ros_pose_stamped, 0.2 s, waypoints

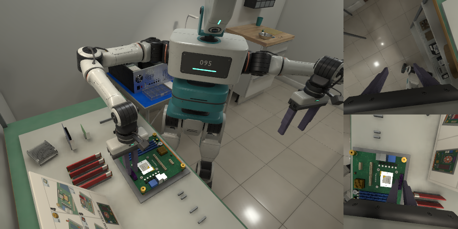R 518 -215 71, 1 3 -100, 70 -71 -1, 16. L 300 368 199, 0 0 -100, 45 -89 0, 90. Base. Camera 949 -44 703, -78 -7 -63, -15 99 7
right_pose: {position: {x: 0.5183, y: -0.2151, z: 0.0713}, orientation: {x: -0.925, y: -0.380, z: -0.010, w: 0.010}}
right_gripper: {position: 0.0156}
left_pose: {position: {x: 0.3002, y: 0.3681, z: 0.1988}, orientation: {x: -0.973, y: -0.230, z: -0.001, w: 0.001}}
left_gripper: {position: 0.0895}
base: {forward: 0.0000, left: 0.0000, turn_left: 0.000}

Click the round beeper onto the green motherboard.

right_pose: {position: {x: 0.4943, y: -0.2306, z: 0.0899}, orientation: {x: -0.944, y: -0.330, z: -0.008, w: 0.010}}
left_pose: {position: {x: 0.2999, y: 0.3682, z: 0.1987}, orientation: {x: -0.973, y: -0.230, z: -0.002, w: 0.001}}
